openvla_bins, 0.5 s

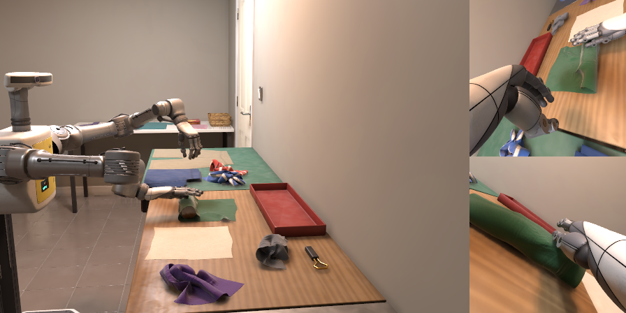R -216 213 1660, 52 81 26, 84 -54 0, 37, tips 31 107 98, 29 155 105, 5 166 110, -19 156 105. L -208 -6 1919, 0 98 21, -73 -15 67, 31, tips 15 -27 134, 25 -74 135, 7 -74 135, -11 -74 131. Base. Camera 571, 1 -98 -21

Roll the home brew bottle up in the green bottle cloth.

134 129 129 128 128 128 109 127 126 130 128 128 128 128 128 128 128 128 128 128 128 128 128 128 128 76 128 128 128 128 128 128 128 128 128 128 128 128 128 128 128
